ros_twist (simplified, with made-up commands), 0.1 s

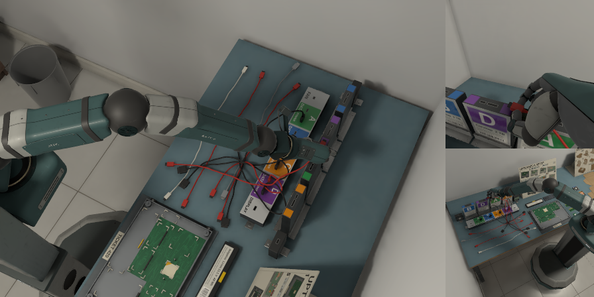R 480 -676 149, 59 -10 -80, -16 -99 1, 2, tips 19 34 106, 19 57 108, 6 44 64. Base. Camera -175 -755 1431, 38 23 -89, 39 -92 -7

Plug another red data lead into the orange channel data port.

twist: {linear: {x: -0.026, y: 0.084, z: 0.104}, angular: {x: -0.14, y: 0.21, z: 0.26}}
gripper: {position: 0.000}
thumb: {thumb_x: -0.003, thumb_y: -0.019, thumb_z: 0.013}
index: {index_x: 0.000, index_y: 0.019, index_z: 0.008}
middle: {middle_x: 0.000, middle_y: 0.000, middle_z: 0.000}
cmd_vel: {linear: {x: 0.000, y: 0.000}, angular: {z: 0.00}}
